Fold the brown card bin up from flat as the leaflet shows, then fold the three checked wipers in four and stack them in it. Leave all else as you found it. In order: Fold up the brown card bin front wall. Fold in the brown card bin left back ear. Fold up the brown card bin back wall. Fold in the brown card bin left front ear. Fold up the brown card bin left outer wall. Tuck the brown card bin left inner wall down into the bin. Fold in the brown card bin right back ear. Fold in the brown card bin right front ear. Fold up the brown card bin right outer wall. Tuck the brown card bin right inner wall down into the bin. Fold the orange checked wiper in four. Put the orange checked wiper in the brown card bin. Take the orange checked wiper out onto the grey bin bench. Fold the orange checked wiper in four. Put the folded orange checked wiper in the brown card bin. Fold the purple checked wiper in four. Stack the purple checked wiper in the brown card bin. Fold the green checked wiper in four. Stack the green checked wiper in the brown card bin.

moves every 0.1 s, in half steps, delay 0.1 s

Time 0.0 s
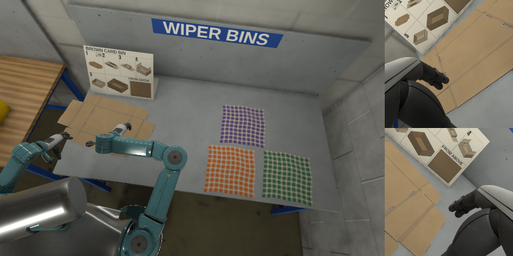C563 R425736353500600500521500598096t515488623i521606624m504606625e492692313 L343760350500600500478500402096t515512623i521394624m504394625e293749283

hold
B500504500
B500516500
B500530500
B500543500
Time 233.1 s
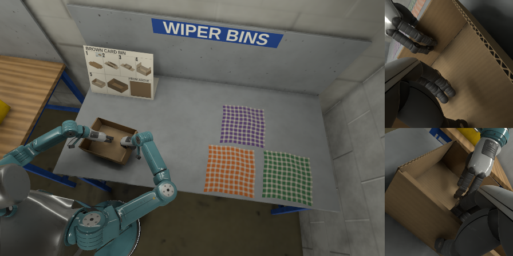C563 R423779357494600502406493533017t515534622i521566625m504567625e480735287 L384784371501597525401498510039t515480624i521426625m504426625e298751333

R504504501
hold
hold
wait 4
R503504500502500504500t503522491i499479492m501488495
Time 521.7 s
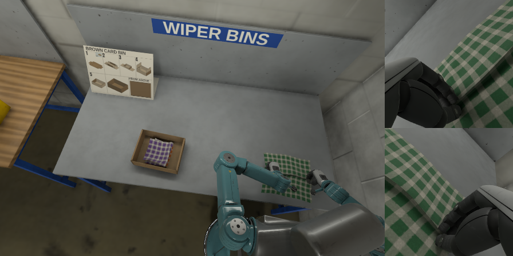C563 R680786313500600500519500598002t516540624i521556625m505558625e728738237 L624786324501600501481501402000t516457622i521443623m504441623e549728319

Rt501511496i499493498m500496499 L500506497
Rt502517493i499489496m500493498
L499508499t501488495m501504499
Rt502517493 Li500509497
Ri500489496
hold
Lt501487495
Li500509497
Rt501518493
Lm500504499
R500506500m500494497 Li499510497
R501500499 L499502499
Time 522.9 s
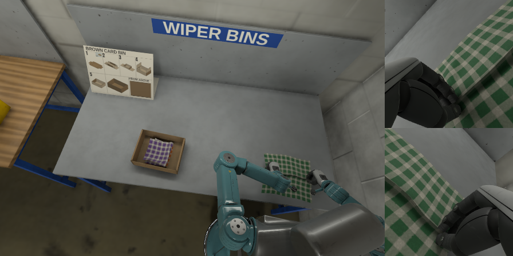C563 R680786313500600500519500598000t516541623i522555625m504556625e727739237 L624786324501600501481501402000t516458622i521443624m505442624e549728319

R501492499 L499494499t501486494
R500480500 L500482500m500504498
R500470500 L500472500i500510496m500505498
R500468500i498488495 L500468500
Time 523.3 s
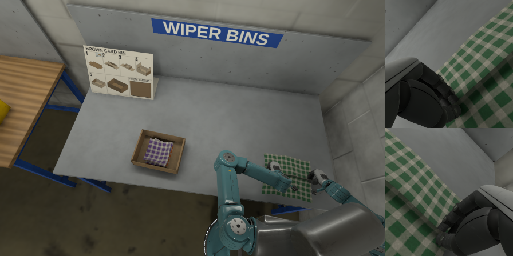C563 R680782313500600500519500598000t516541624i522555625m504556625e728737237 L624782324500600500481500402000t516458622i521444624m505443624e549726320

R500470500 L500468500
R501470501 L500468500t501485494i499510496
R500470500 L500470500
R500470500503500500500 L500470500
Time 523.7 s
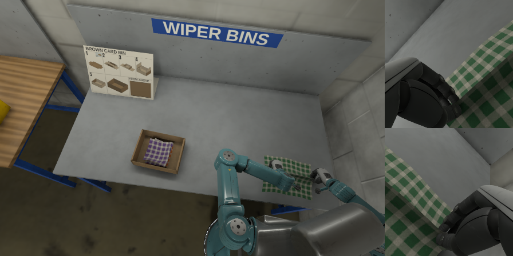C563 R680775313500600500519500598000t516541623i520555625m504555624e729735239 L624775324500600500481500402000t516458622i521444624m505443624e549723321

R500468500 L500468500501500501500e505478507
R500468500 L500468500i499511496e505476507
R501470499 L500470500
R500470500500502500500 L499470501
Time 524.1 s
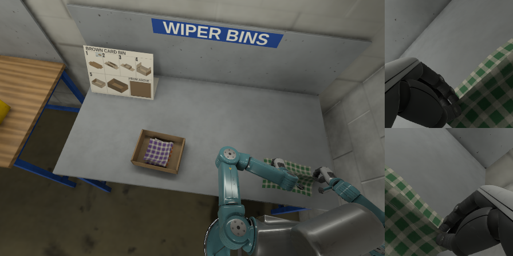C563 R680768313500600501519499598000t516541623i520555625m504555624e730733240 L624768324500600501481501402000t516458623i521444625m505443624e549719322

R499470499 L499470501500502500500
R499470499 L497470500
R499470499 L497470500
R496468499501500499500 L494468500503500500500
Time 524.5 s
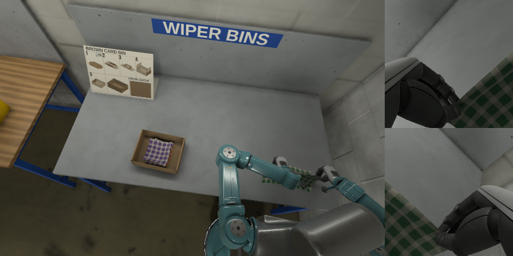C563 R680762312500600501520499598000t516541623i520555625m504555624e730732242 L624762324500600501480501402000t516458623i521444625m505443624e549716323

R492466500 L492466500
R489468501 L487468502
R486472501501502501500 L485472502500502500500e485478505
R484478499 L483478504e482474505
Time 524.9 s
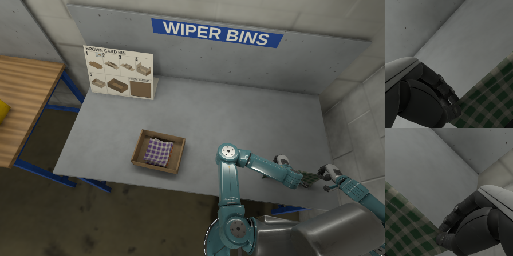C563 R677755313500600502520498598000t516541623i520555625m504555624e729731247 L621755324500600503479503402000t516458623i521444625m505443624e547712324

R482484500 L482484502e483474504
R480490498 L480490501e479476502
R477492498501500499500 L476492500e475480501
R474494498 L472494499e473486500
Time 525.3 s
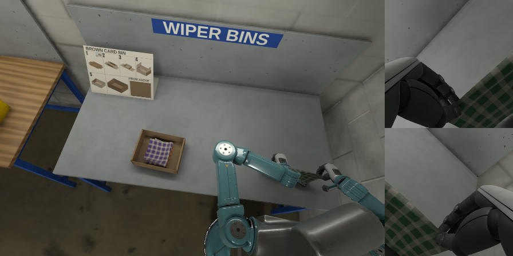C563 R673752312500600503521497598000t516541623i520555625m504555624e726732252 L617752324501600503479503402000t516458623i521444625m505443624e542707324

R470496497 L469496499
R466496499e479504535 L466496499
R466498499499502501500e482496535 L466496499501502501500
R472498499e487492529 L470498500
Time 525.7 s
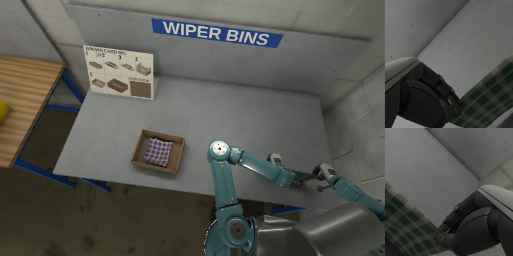C563 R666751312500600503521497598000t516541623i520555625m504555624e722733260 L610751324500600503478503402000t516458623i521444625m505443624e535706324

R480500498e491492522 L479500500500500500500
R490500499e496496510 L490500499
R499500499
R501500499
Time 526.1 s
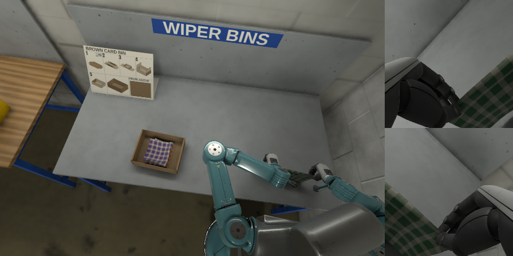C563 R663751312500600503522497598000t516541623i520555625m504555624e721732262 L607751324500600503478503402000t516458623i521444625m505443624e532706323

hold
hold
hold
hold
hold
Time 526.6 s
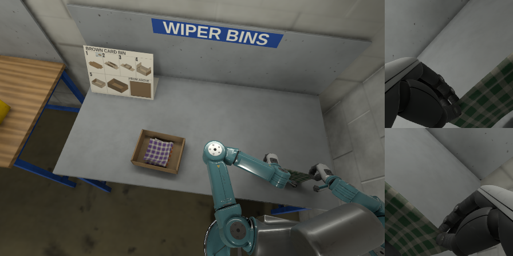C563 R663751312500600503522497598000t516541623i520555625m504555624e721732262 L607751324500600503478503402000t516458623i521444625m505443624e532706323

hold
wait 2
R501498517501500499500e502486507 L500500518
R502498540e504476514 L501498538503500500500
R503496559503500500500e495480520 L500496559
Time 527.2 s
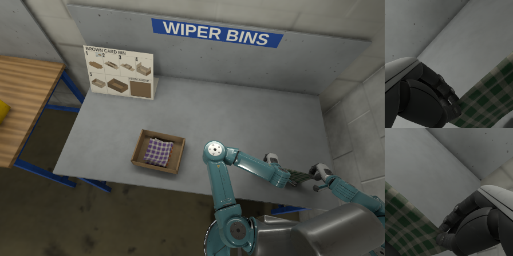C563 R663751314501600503522497598000t516541623i520555625m504555624e721730264 L607751326500600503478503402000t516458623i521444625m505443624e531705323

R502496572504500498500e489490525 L501496574503500500500
R504496576506500500500 L503496578504500498500
R505498575506500500500 L502498575504500498500
R505496572506500500500 L504498571504500498500
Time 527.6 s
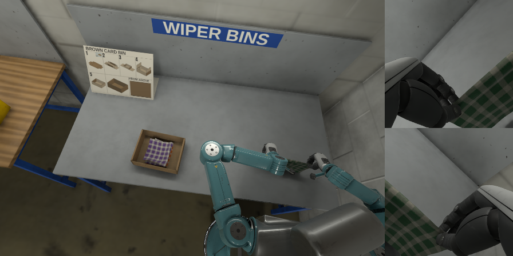C563 R664750329501600505522495597000t516541623i520555625m504555624e718728269 L608750342501600506478506403000t516458623i521444625m505443624e528705323

R503498568504500498500 L503498568504500498500
R503498565504500498500 L503498565507500498500
R505498561507500498500 L503498562
R506498556 L503500556504500498500e504496501
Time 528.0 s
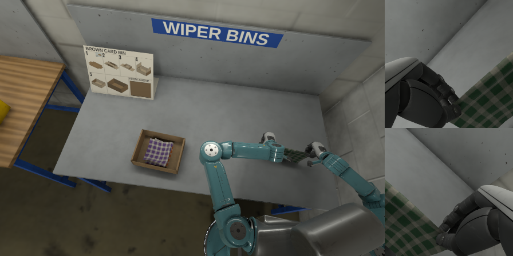C563 R665750344502600508522492597000t516541623i520555625m504555624e714728274 L609750356501600509478509403000t516458623i521444625m505443624e529705323

R504500552506498500500 L503500554504500498500e506494503
R504500549506500500500 L503500551506500500500
R504500547506500500500 L504500547506500500500
R506500544507500498500 L505500542506500497500
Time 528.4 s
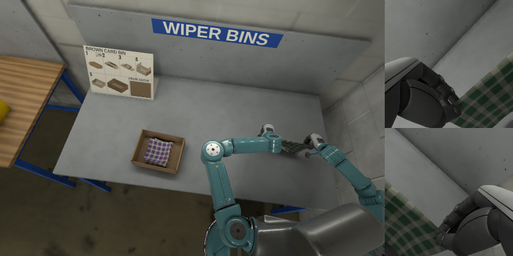C563 R666750355503599511522488597000t516541623i520555625m504555624e710727278 L610750368502599512478512403000t516458623i521444625m505443624e531704323

R506500541 L505502542506500497500
R505502539504500498500 L505504539
R505506537506500500500 L503506535506500500500
R505508524506500500500 L503508524
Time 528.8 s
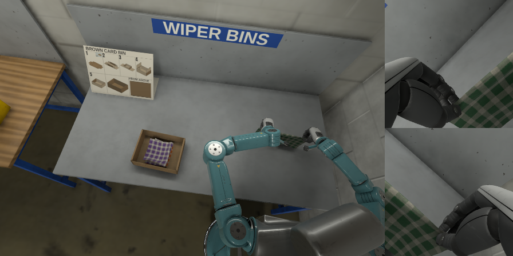C563 R667750364504599515521485597000t516541623i520555625m504555624e707727281 L611750376503599515478515404000t516458623i521444625m505443624e533706324

R503510511 L502510513
R498512496503500500500 L498512496503500500500
R496514483 L495514485
R494514473503500500500 L493516475501498499500e484504497
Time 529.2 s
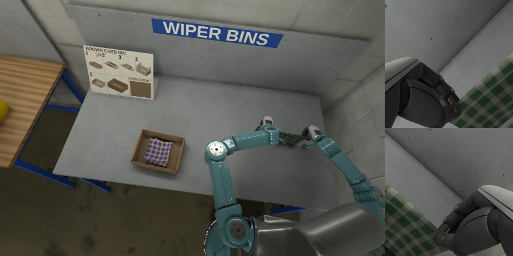C563 R667752365504598517521483596000t516541623i520555625m504555624e707729280 L611752378503598517478518404000t516458623i521444625m505443624e533707323

R494518468 L493518469501498499500
R494520468501500499500 L493518466
R494518468 L493520466
R494518471 L491518471503500500500
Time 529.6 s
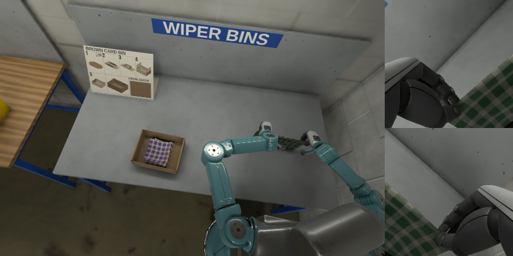C563 R666756359505598519521481596000t516541623i520555625m504555624e710732276 L610756371504598518479519404000t516458623i521444625m505443624e530709322

R493518472501500499500 L493518472
R494518473503500500500 L493516472
R494518473503500500500 L493516475503500500500
R494516473 L493518475
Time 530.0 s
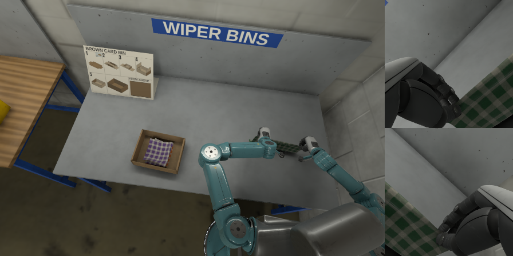C563 R664760353505598520521479595000t516541623i520555625m504555624e711735272 L608760365504598520479520404000t516458623i521444625m505443624e528712321

R496518475501500499500 L494518473
R496518475 L494518473501500499500e493506496
R496518475503500500500 L493520475503500500500t501484494
R496520475 L495520476503500500500
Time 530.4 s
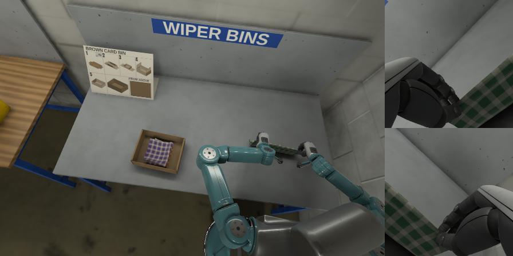C563 R663764347505598521521478595000t516541623i520555625m504555624e713738268 L607764359505597522479522405000t516458623i521444625m505443624e526714321

R496522475503500500500 L495520476503500500500m500505498
R495520476504500498500 L493520478503500500500
R495520476 L495522476503500500500i499512495m500506498
R496522478503500500500 L495522476503500500500t501484493
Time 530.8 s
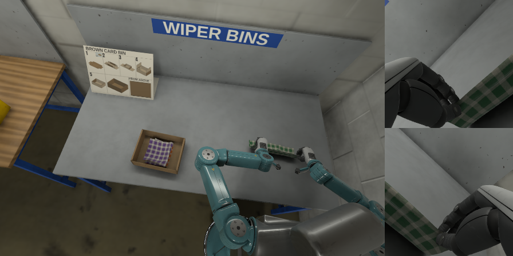C563 R662768342506597524521475595000t516541623i520555625m504555624e714741264 L606768354505597524479524405000t516457623i521444625m505443624e525718319

R496522478503500500500 L495522476504500498500
R495522476504500498500 L493520478
R495520476 L493520478503500500500
R496522475503500500500e506506484 L495522476503500500500
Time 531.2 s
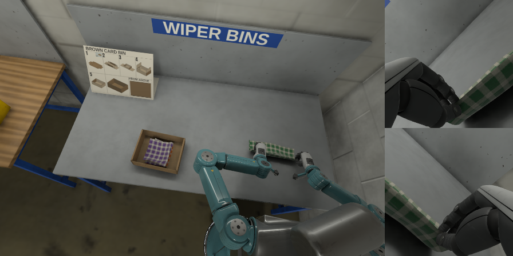C563 R661773337506596527521473594000t516541623i520555625m504555624e714744260 L605773349506596526479527406000t516458623i521444625m505443625e524722318

R497522476503500500500 L495522476503500500500
R495520476 L495520476503500500500e498510496
R495520476503500500500 L493520475503500500500e498510496
R496520475504500498500 L493520475503500500500e500514494
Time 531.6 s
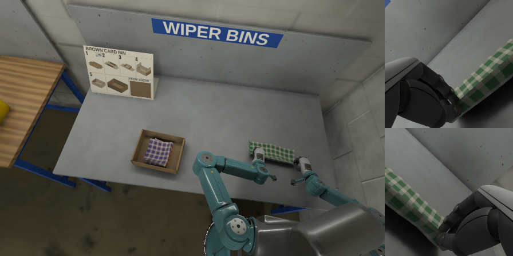C563 R660777332507596528521471593000t516541623i520555625m504555624e715745257 L604777344506596529479529407000t516458623i521444625m505443625e524725317

R496520475 L493520475503500500500
R496518475501500499500 L495518476
R494518473501500499500 L494518473503500500500
R496516472503500500500 L493514472
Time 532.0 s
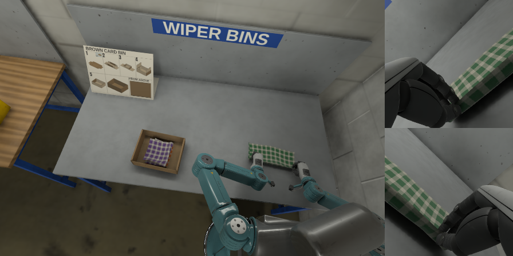C563 R659781326507595530520469593000t516541623i520555625m504555624e715748253 L602781339506595531479531407000t516458623i521444625m505443625e523728315

R496512472 L493512472
R495508476 L493508478
R496504483 L495506485
L497502492
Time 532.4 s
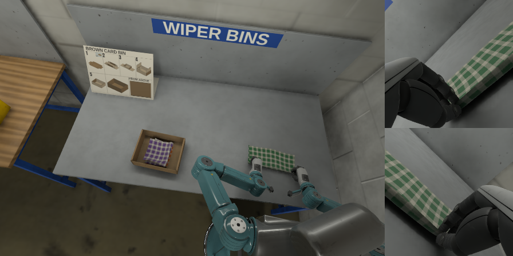C563 R657783321507595532520468592000t516541623i520555625m504555624e715749249 L601783333507595531479532408000t516458623i521444625m505443625e523731314

L500500497501500499500
hold
hold
Rt501515494i500490496m500495498 Lt501485494i499511496
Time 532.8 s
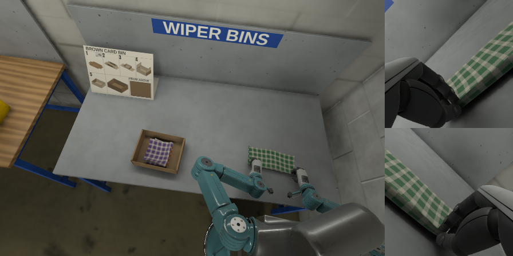C563 R657784320507595531520468592000t516541623i521555625m504556624e715749249 L601784333507594532479533408000t516458623i521444625m505443625e523732314

Rt501512496i500492497m500496499 Lt501488495i499509496m500504498
R501500499t501510496i500493497 Lt501489496i499509497
Rt500506497i500495498m501498499 L499500499t500493497i500506498m500503499
R500500497t500499500i500500499m501501500 Lt500502500i500501500m500499500
R500500497t499493501i500505501m500505501 L497500497t499509501i500496500m500496500
R498500496i500504501 L498500496i500497500m500497500
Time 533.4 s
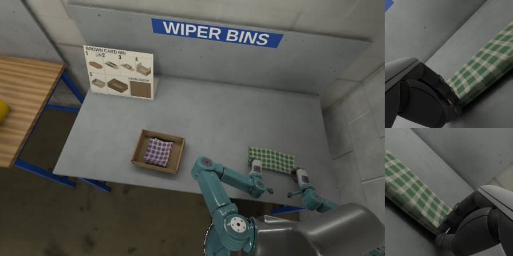C563 R657784320507595531520468592002t516539624i521556624m504556625e715749249 L601784332507594532479533408003t516460623i521443625m504442625e523732314

R497498494t499490501i500508501m500508501 L500498494t499511501i500493500m500494500e504496504
R498498493t500496500i500502500m500502500 L500498494t500505501i500497501m500497501
R498498493497500500500t500493500i500506500m500506500 L500498492496500502500t500506500i500494500m500494500
R498498490494500500500t500499500i500501500m500501500 L499498489493500502500t500502500i500497500m500498500
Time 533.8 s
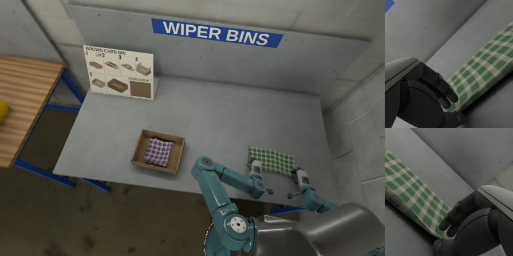C563 R657783318507595531520468593016t515531624i521562625m504562626e715750249 L600783331507595531480532407018t515470624i521437626m504437625e523731314

R497494489493500502500t500494500i500507500m500506500 L498494487493500502500t500505500i500494500m500495500
R498492487493500502500t500498500i500502500m500501500 L497492489493500502500t500502500i500498500m500498500
R498486487490500502500t500493500i500507500m500507500 L497484489489500503500t500506500i500494500m500494500
R497478489486500504500t500498500i500501500m500501500e504486517 L498478490486498504500t500502500i500498500m500498500
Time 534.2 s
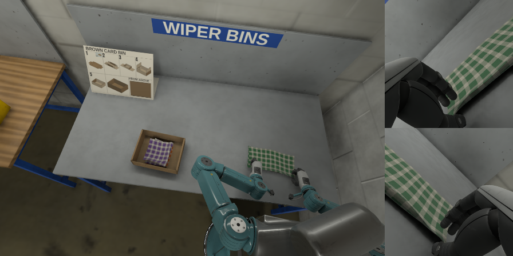C563 R657782316506597525521474594025t515527624i521567625m504567626e715749249 L600781328505597525479525406026t515474624i521433625m504432625e523730315

R497466494485500505500t500494500i500506500m500506500 L498468493483498504500t500506500i500494500m500495500
R500458497483500504500 L500458497483500504500
R500456503483500504500 L502456504483500504500i500497500m500497500
R501460511486500504500 L503460511486500504500e501464514
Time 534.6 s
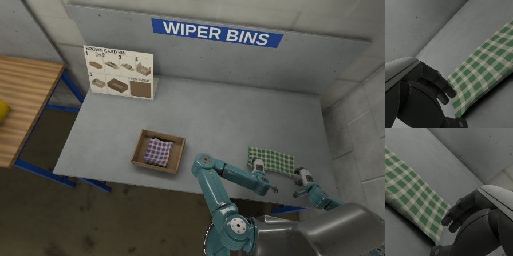C563 R656773314503599513521486597036t515522624i521573625m504572626e715746255 L600773327502599513479513403036t515479624i521427625m504428625e522725316

R502468515489500503500 L504468514489500503500
R504476514492500500500 L504476514493500502500
R503488508 L503488508
L500496503499500499500
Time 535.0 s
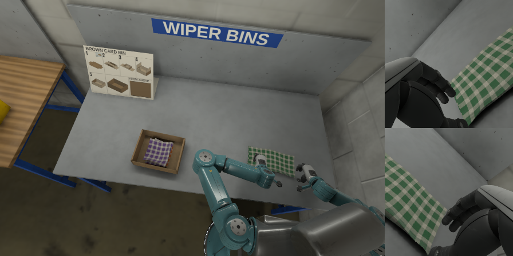C563 R657768317502600507521493597037t515521624i521573625m504573626e715743260 L600768330501600507479507402037t515479624i521427625m504427625e523720318

R500500500 L500500500
hold
L500500500500502500500
R500500506500494500500 L503500500500508500500
R502498513499486501500 L503498500500514500500
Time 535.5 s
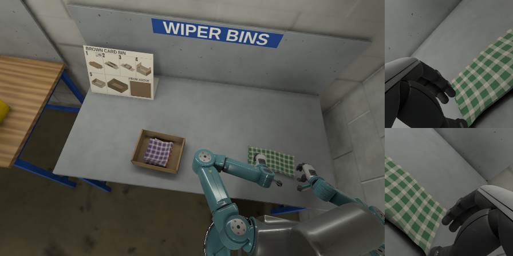C563 R657768317502600507521492598037t515521624i521573625m504573626e715743260 L600768329502600506478507403037t515479624i521427625m504427625e522720318

R504498520499476501500 L506498500500522500500
R504498525500470500500 L508498500499528501500
R501498528500466500500 L513498498499532501500
R500498530500466500500 L511500499500532500500
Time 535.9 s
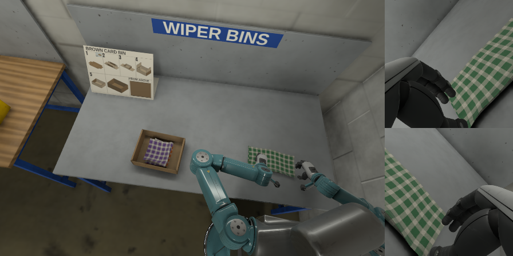C563 R657768322501600507502493600037t515521624i521573625m504573626e719739258 L602768329502600506461506408037t515479624i521427625m504427625e518718317

R499498528499468501500 L514500499500532500500
R497498527499468501500e514476502 L514498499500532500500e487482499
R497498527500466500500 L516498501499532499500
R496498526500466500500 L516500501499532499500
